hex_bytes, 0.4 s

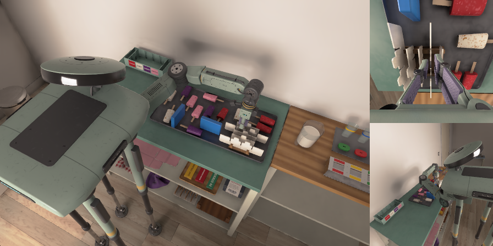R 305 1029 789, 0 100 0, 43 0 90, 14. Base. Camera 1124, 1 79 61, 100 -2 0

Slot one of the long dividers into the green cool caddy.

7F880282E7F27EE800E1E800800800
